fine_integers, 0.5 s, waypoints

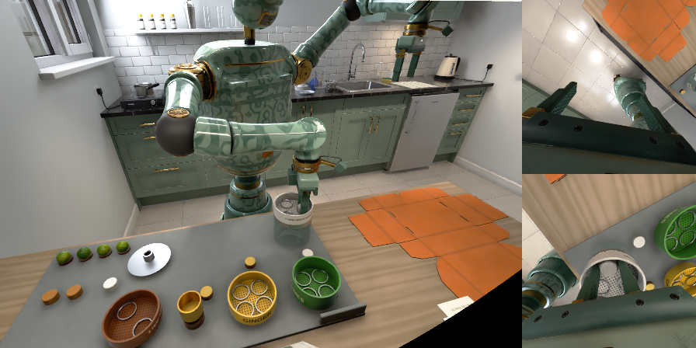R 450 -134 948, 1 0 -100, 77 -64 0, 34. L 424 392 1232, 0 0 -100, 0 -100 0, 110. Base. Camera 781 -557 1366, -66 55 -51, 64 77 -2
44993,-13403,94783,-28470,-13266,-116,3436,42397,39244,123179,-31386,-15,-26,11000,0,0,0

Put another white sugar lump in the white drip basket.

45668,-13893,98882,-28996,-12147,179,4136,42405,39247,123174,-31388,-14,-24,11000,5,8,1
